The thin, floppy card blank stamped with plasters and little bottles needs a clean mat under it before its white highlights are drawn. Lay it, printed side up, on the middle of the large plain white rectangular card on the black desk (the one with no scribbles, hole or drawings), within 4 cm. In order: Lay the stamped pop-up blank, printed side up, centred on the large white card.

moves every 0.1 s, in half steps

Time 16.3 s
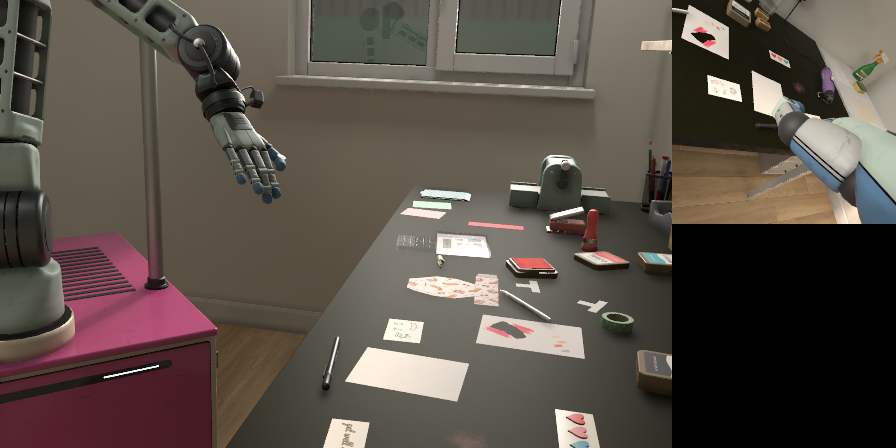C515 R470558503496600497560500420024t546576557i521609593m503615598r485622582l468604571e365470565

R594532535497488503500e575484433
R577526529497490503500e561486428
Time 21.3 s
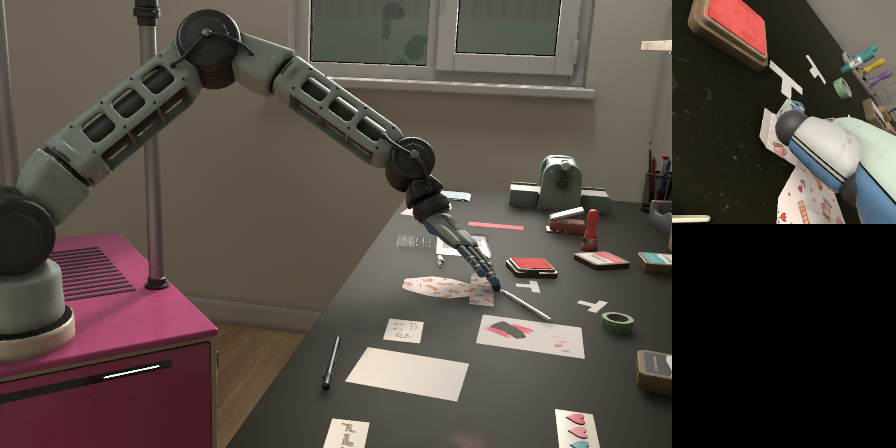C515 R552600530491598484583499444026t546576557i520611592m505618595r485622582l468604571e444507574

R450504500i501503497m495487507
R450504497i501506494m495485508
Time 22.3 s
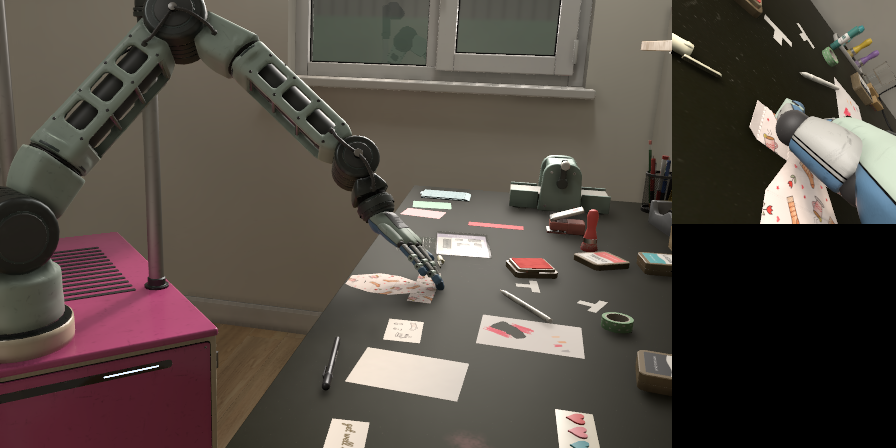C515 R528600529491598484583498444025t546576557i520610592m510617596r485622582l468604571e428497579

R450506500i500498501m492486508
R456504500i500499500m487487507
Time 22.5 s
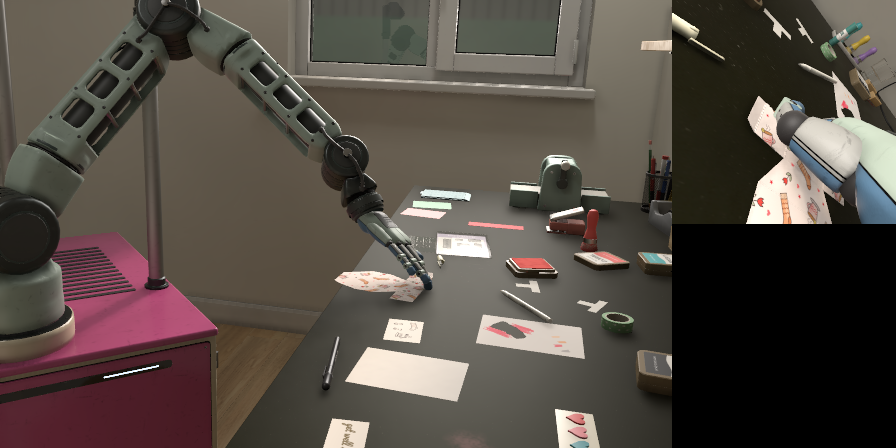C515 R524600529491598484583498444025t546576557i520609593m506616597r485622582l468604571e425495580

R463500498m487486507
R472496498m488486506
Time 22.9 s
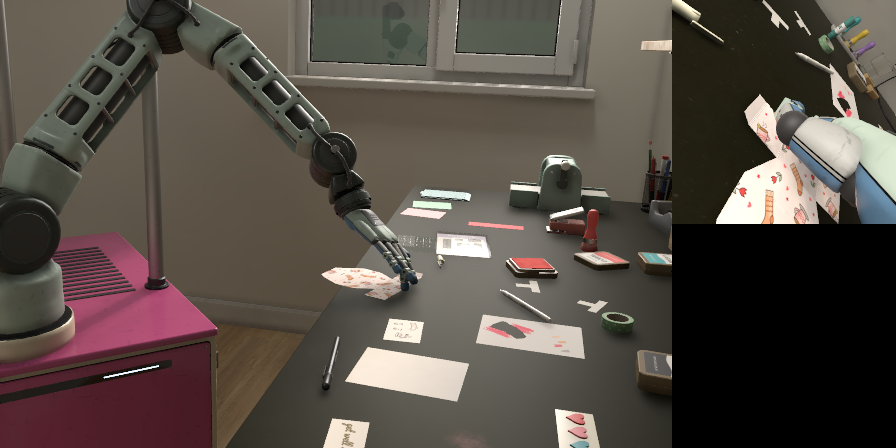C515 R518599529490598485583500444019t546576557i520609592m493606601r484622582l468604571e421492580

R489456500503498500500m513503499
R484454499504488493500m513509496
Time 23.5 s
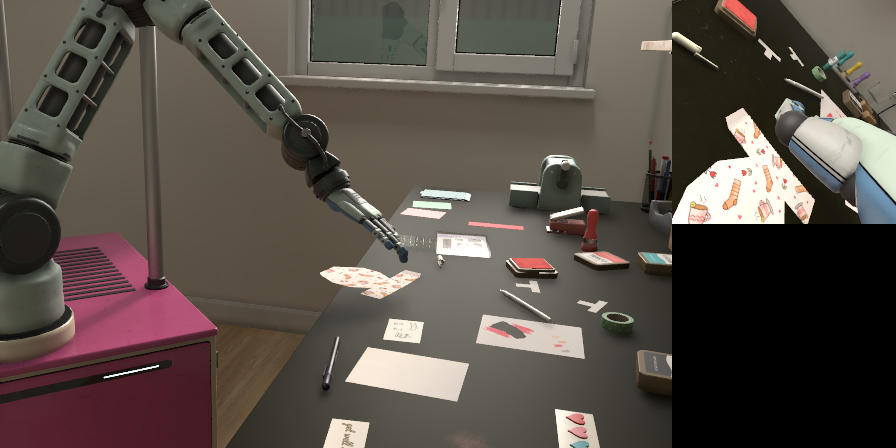C515 R514590528501599488590494458024t546576557i520609592m504615597r485622582l468604571e409481570

hold
hold
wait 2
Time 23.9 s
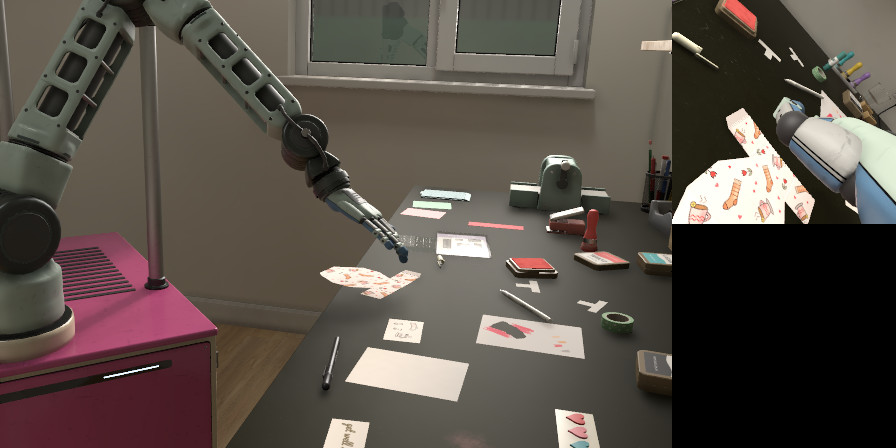C515 R514590528501599488590494458024t546576557i520609592m503615597r485622582l468604571e409481570

hold
R499500501
hold
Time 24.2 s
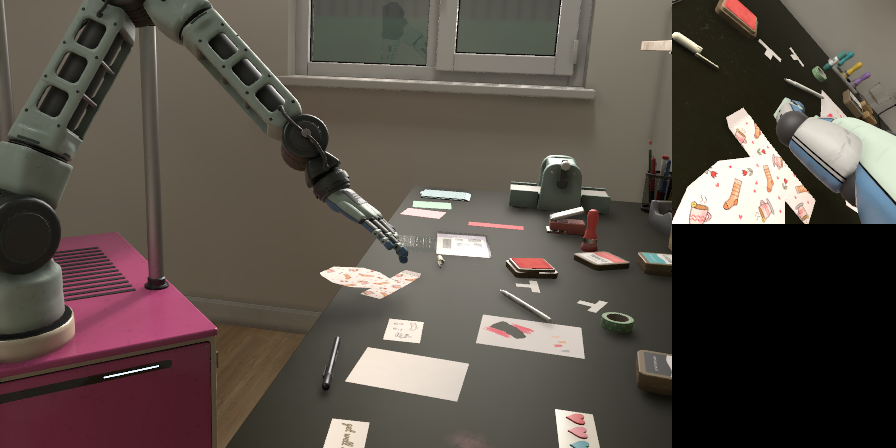C515 R514590528501599488590494458024t546576557i520609592m503615597r485622582l468604571e409481570

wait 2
Rt501500500i500500501r500500499
Rt510493507i500496503m500497501r500497503
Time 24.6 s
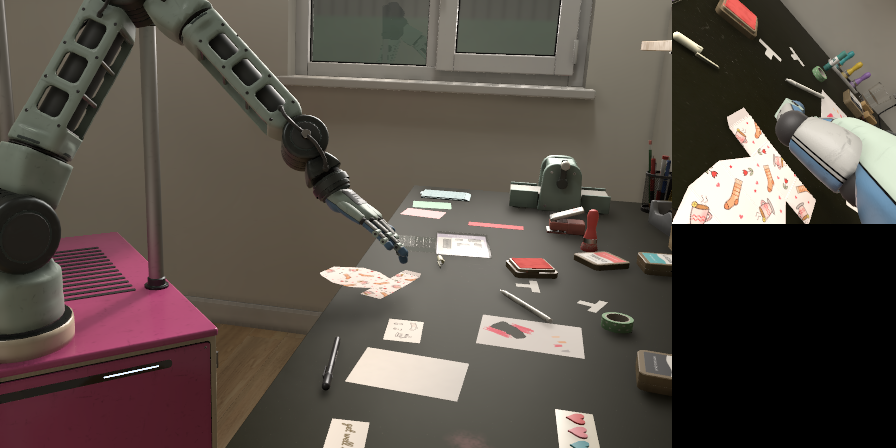C515 R514590528501599488590494458024t547576557i520610592m503615597r485621582l468604571e409481570

Rt518474524i500489508m501490505r501472517l502487511
Rt507450539i500483510m502482507r504430511l509456515
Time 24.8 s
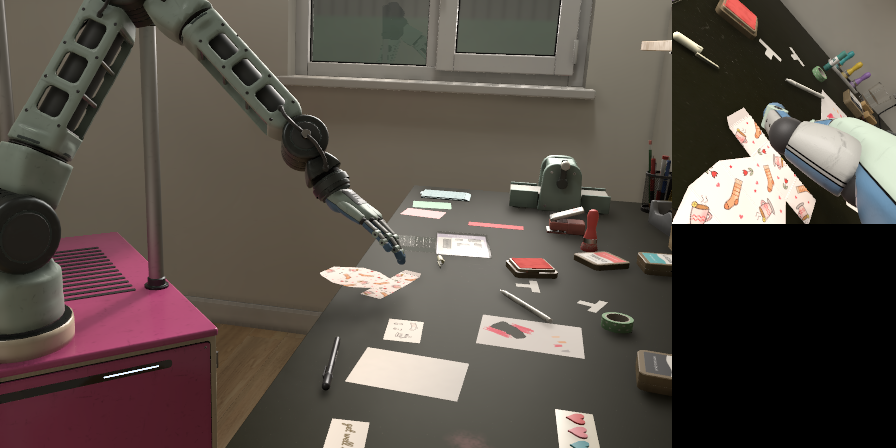C515 R514590528501599488590494458031t561562572i520603598m504608601r485605595l469596579e409481570

Rt475433540i500484509m502480506r506419477l513434494
Rt450438524m501485503r506444459l510446470
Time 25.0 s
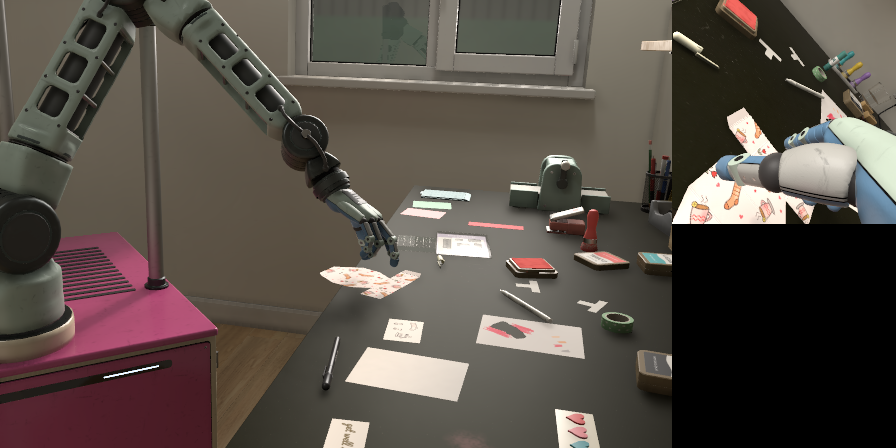C515 R514590528501599488590494458062t548518602i520592603m505594605r490541581l472543579e409481570

Rt457459507l512475467
Rl505497481
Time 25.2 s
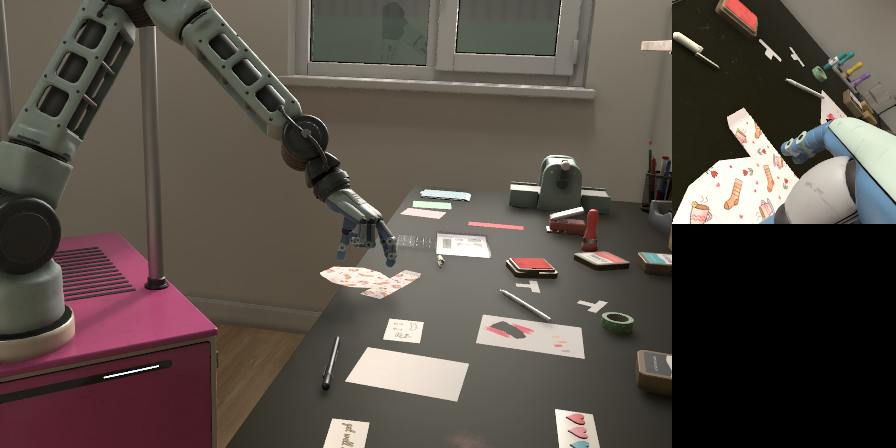C515 R514590528501599488590494458081t518494605i520588605m505590605r492533560l482533555e409481570

Rt492493498r500499495
Rt497498499r500501496l501500497
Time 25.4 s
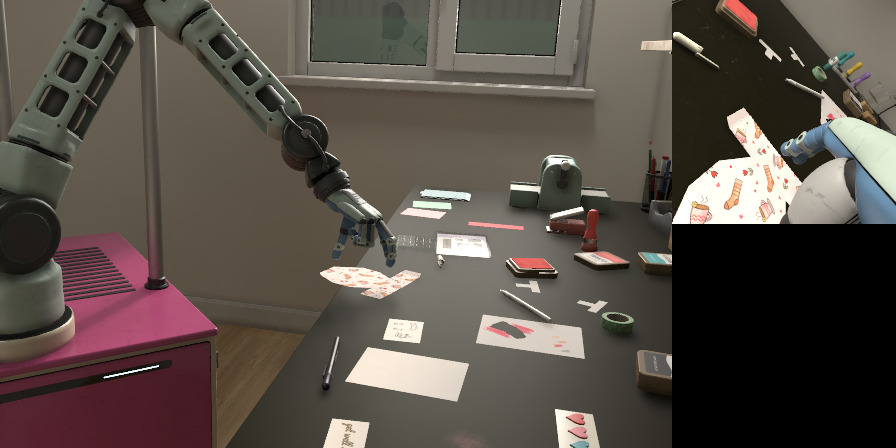C515 R514590528501599488590494458081t514490603i520587605m505590605r492533558l482533552e409481570

Rl500500498
Rl500500499e500502503
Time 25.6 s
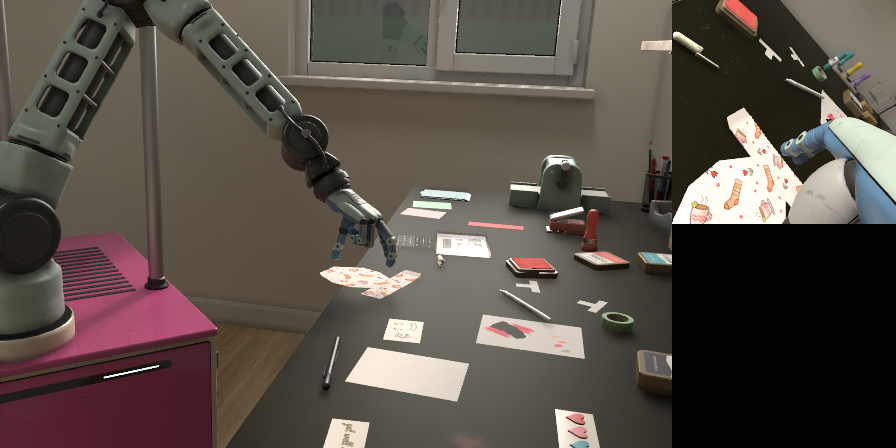C515 R514590528501599488590494458081t513490603i520587605m505590605r492534556l482533550e409481570

R500496500501498499500t500510501i500494500m500494500e500502506
R504494498501496493500t500517501i500488500m500488500e499502507
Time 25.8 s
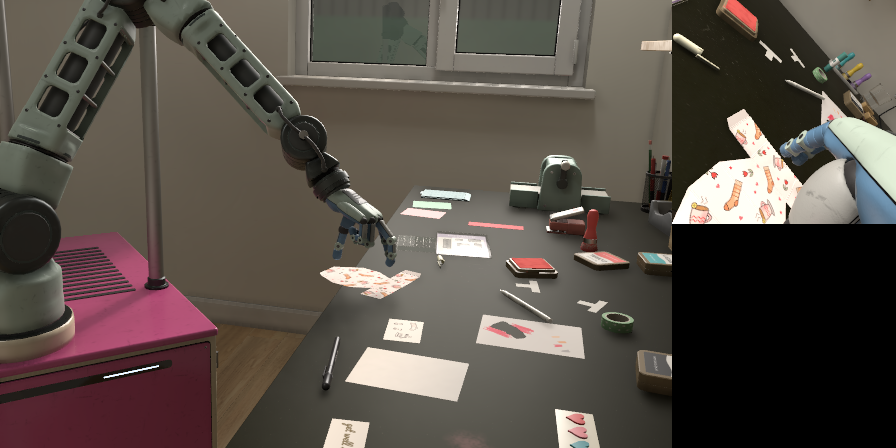C515 R514590528502599489591493459077t513495604i520583606m505586605r492534556l482533550e409482571

R510490496498494484500i500488500m500488500e497502506
R518486493497492477500t500512500i500489500m500488500
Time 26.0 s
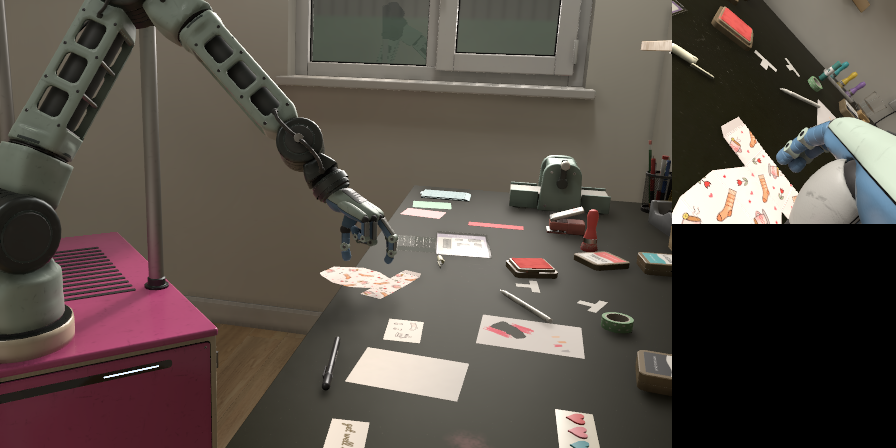C515 R516589528509599488591487461059t513505604i520575605m505578605r492534556l482533550e409482571

R522484491497490472500t500514500i500487500m500488500
R524482490496488466500t500514500i500488500m500488500
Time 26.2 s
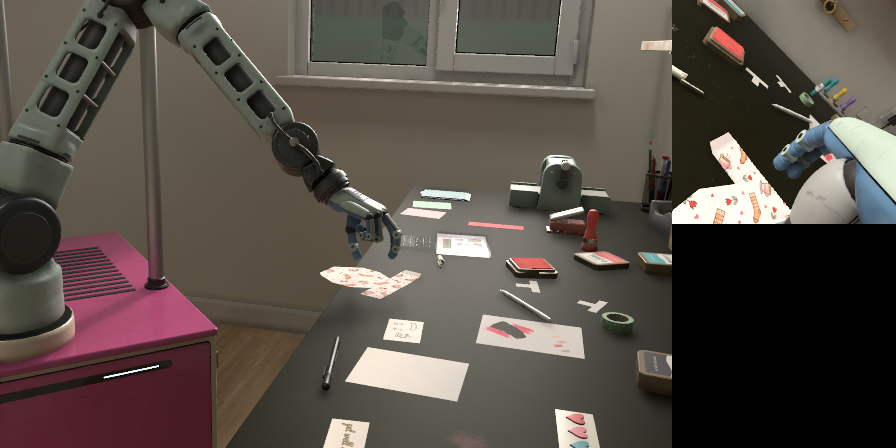C515 R519587527521597487591476465043t513513605i520567605m505570605r492534556l482533550e409482571

R522482491495488465500t500506500i500488500m500488500e509512520
R513486495493490463500t500503500i500495500m500490500e511520532
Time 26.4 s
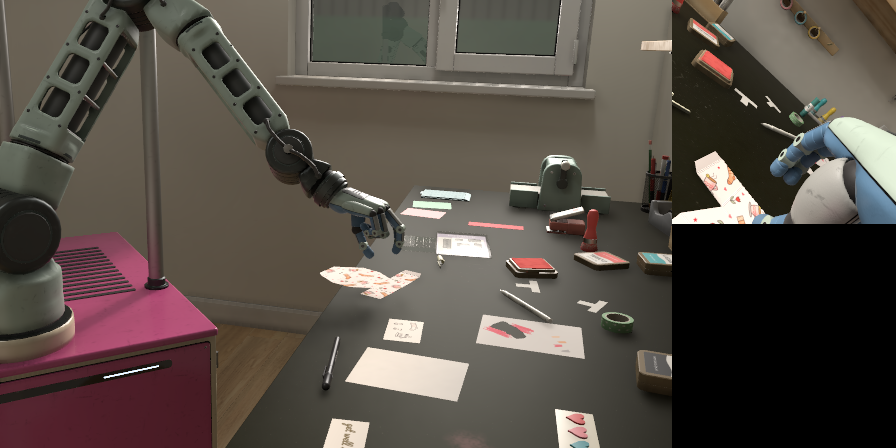C515 R522585526534593487588464469031t513518604i520560605m505563605r492534556l482533550e410483573

R501490501495492462500t500502500i500496500m500495500e509518528
R487494505495496462500t500503500m500497500e506510517
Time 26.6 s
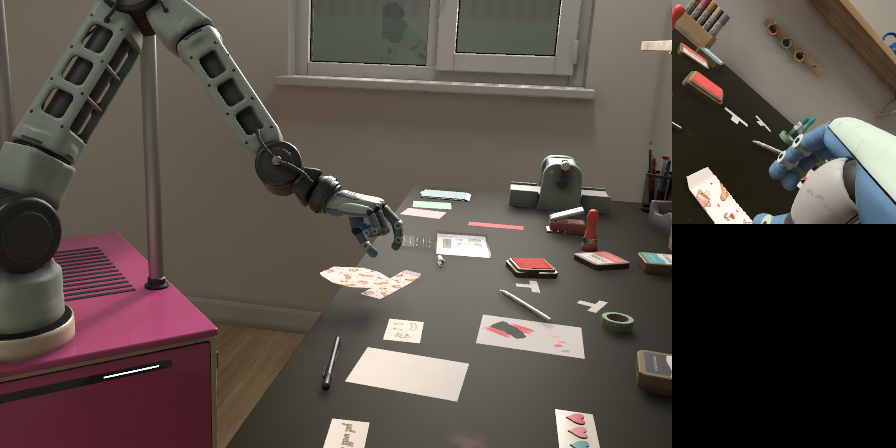C515 R522584526547587486583451472028t513519605i520559605m505559605r492534556l482533550e411485576

R476498510493498463500t500505499i500496499m500497499e506506508
R469500512492500462500t499500500i500499500m500499500e510506501
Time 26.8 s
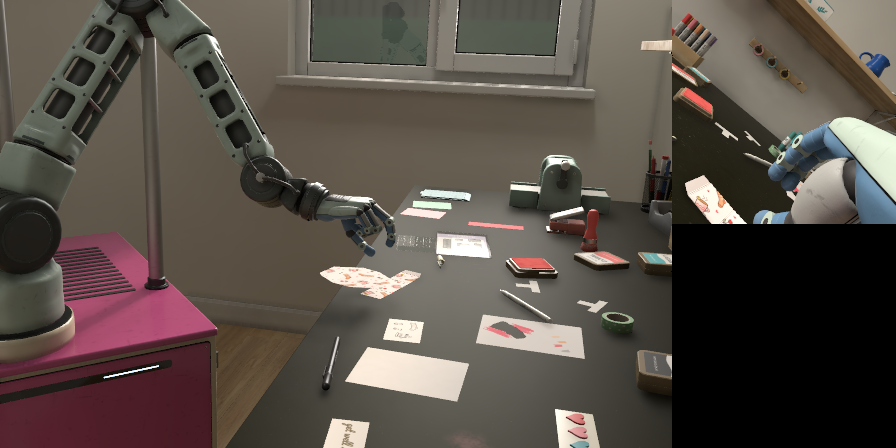C515 R520584527558580484575440474023t513522604i520557605m505558605r492534556l482533550e412486577

R466500512492500462500t500505499i500497499m500497499l500500499e518508495
R466502512493500463500t500499500i500501500m500500501l501500500e526516505
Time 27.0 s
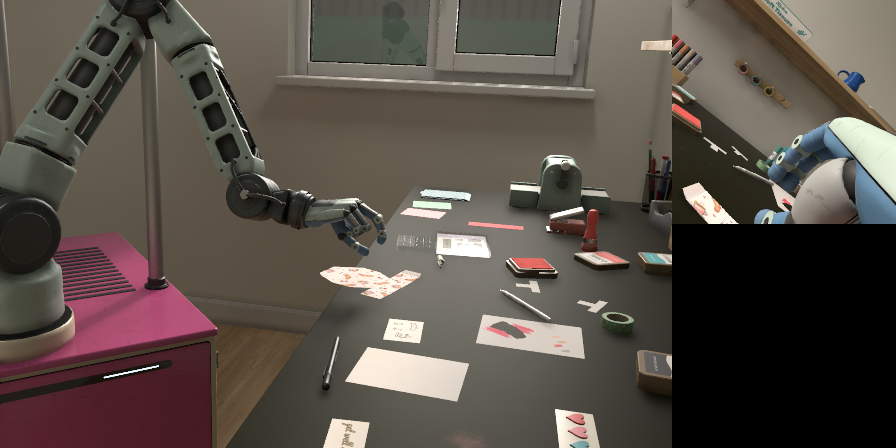C515 R516584528569570482566429476021t513523604i520556605m505557605r492534556l482533550e413486576

R468502513493498463500l501500500e536524509
R468504516493498463500e541532515
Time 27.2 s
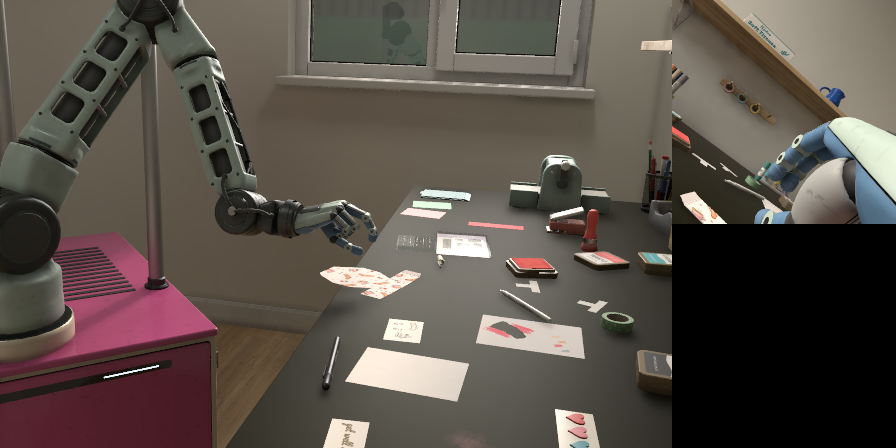C515 R513584530578560481556420478023t513521604i520557605m505557606r492534556l483533550e417488577

R468504513493498463500e547542526
R468504513495498462500e548560548
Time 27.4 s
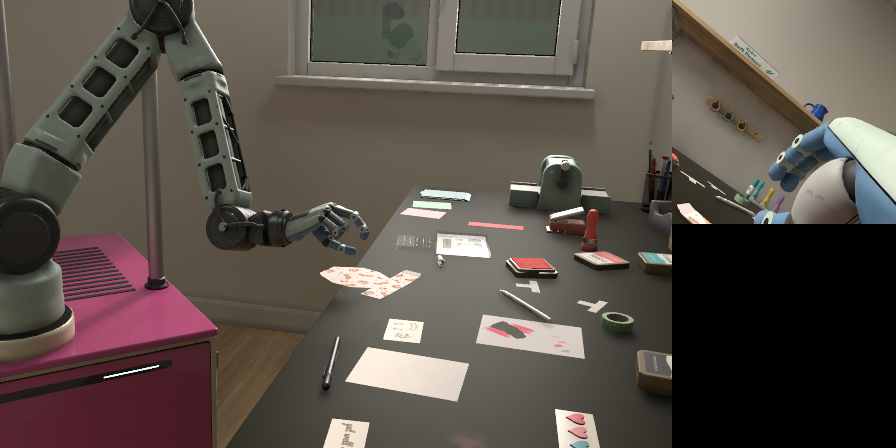C515 R510584531585548480545413481024t513521604i520557605m505558606r492534556l483533550e421492580

R466506515493500463500e548566551
R459514522492500465500e544574558
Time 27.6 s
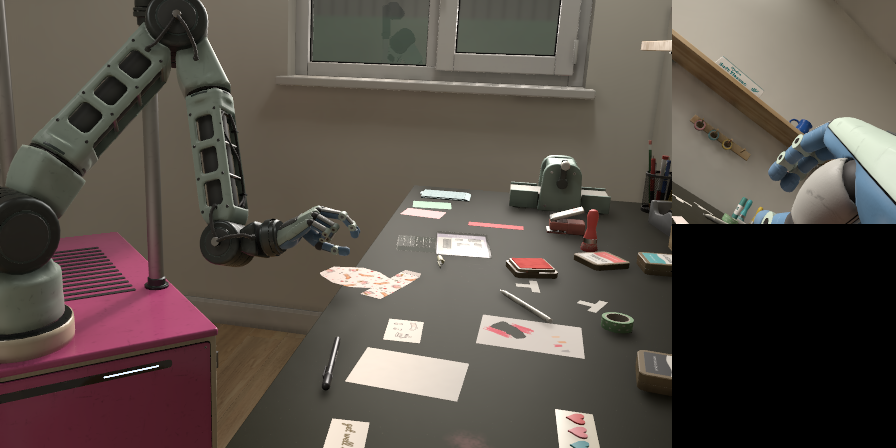C515 R506584533591536479533407483024t513521604i520557605m505558606r492534556l483533550e426499585

R450522524491502469500e533588578
R441536530492506479500e521578567
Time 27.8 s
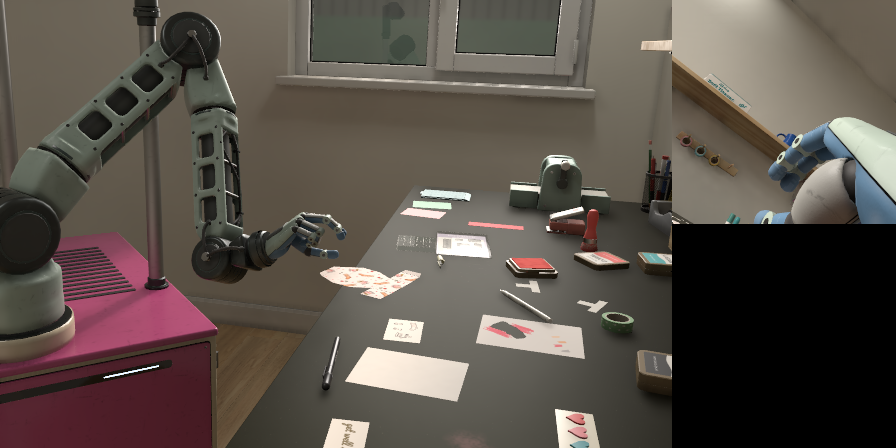C515 R501587536594526477523404486024t513521604i520557605m505558606r492534556l483533550e430508593

R447546530494508489500e519560543
R469554515497506497500e526554528
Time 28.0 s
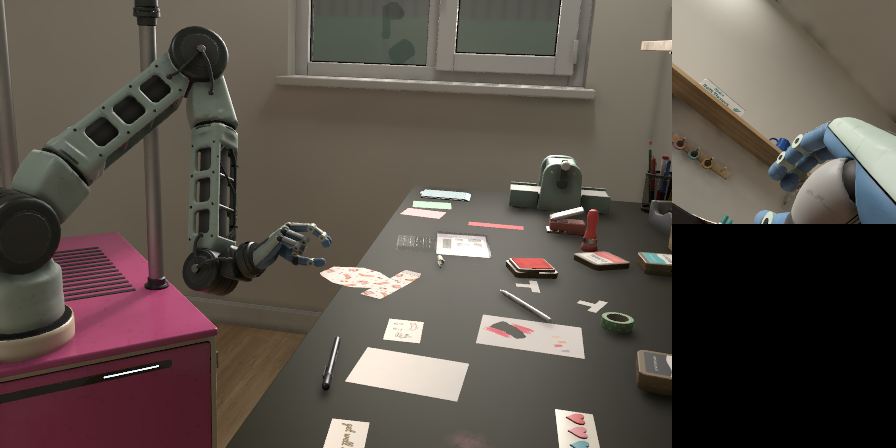C515 R496592538594523474520403487024t513521604i520557605m505558606r492534556l483533550e432514598

R497552503500504503500e525550521
R520532491504504507500e514530514
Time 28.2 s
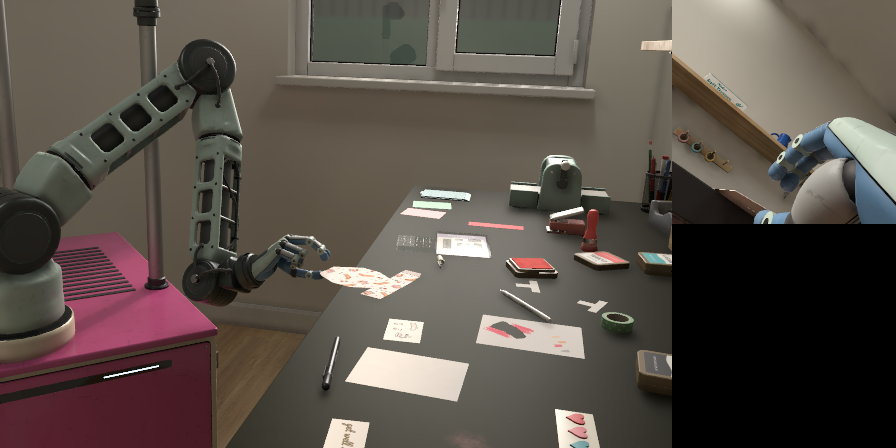C515 R496598538593524473521403486024t513521604i520557605m505558606r492534556l483533550e435520601

R531514485504504507500e503510506
R531502485504504507500e499502504
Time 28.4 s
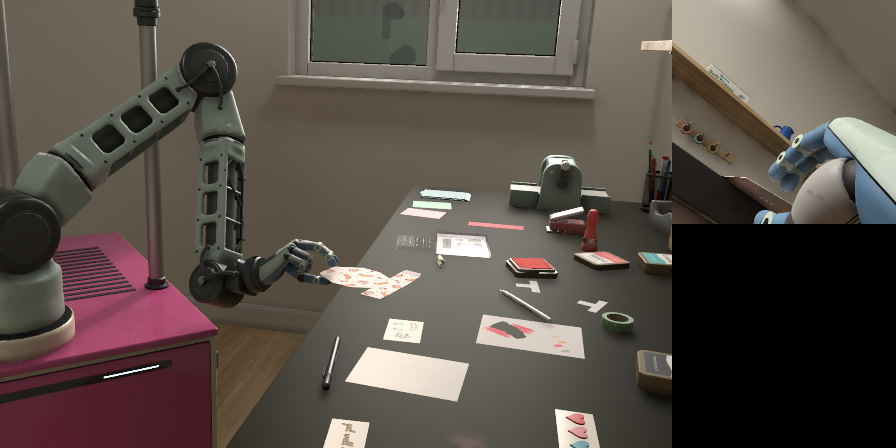C515 R500599536592527472524404484024t513521604i520557605m505558606r492534556l483533550e435522601

R527498487503502506500
hold
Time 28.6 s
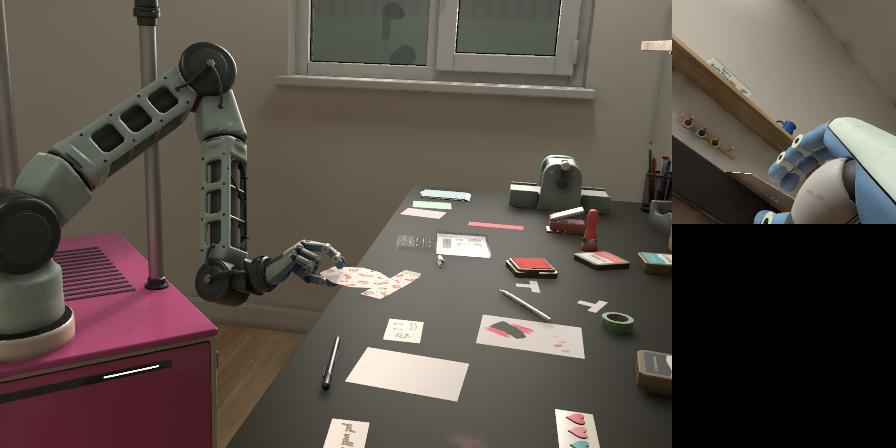C515 R503599535591529472525405483024t513521604i520557605m505558606r492534556l483533550e435522601

R503498497
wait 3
Re507484479
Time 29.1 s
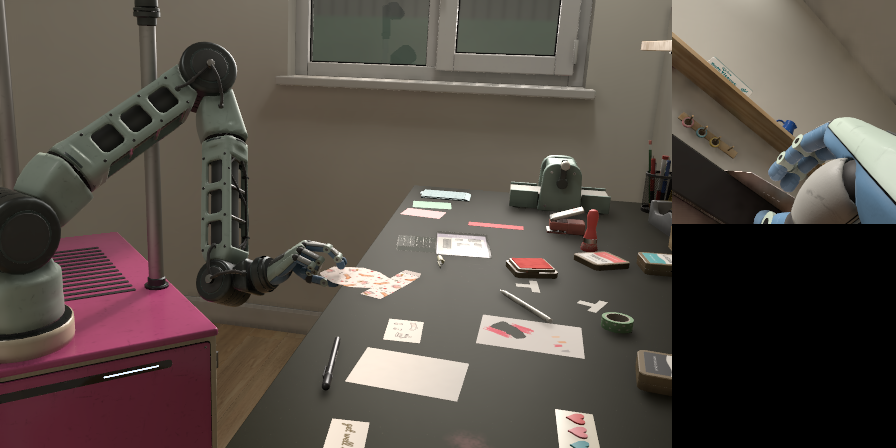C515 R503599535591529472525405483024t513521604i520557605m505558606r492534556l483533550e435522601

Re515474461
Rm500498499e520468450
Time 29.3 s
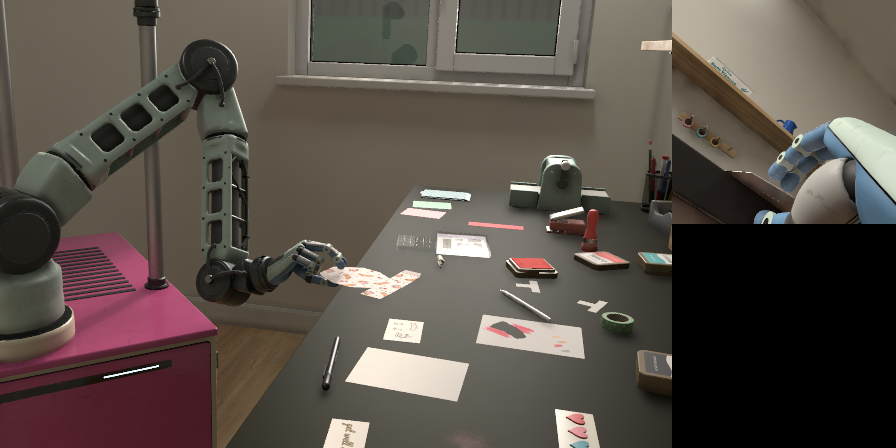C515 R503599535591529471525405483024t513521604i520557605m505558606r492534556l483533550e437519598

R499492499500500500500t500504500i500496500m500494499
R500486500
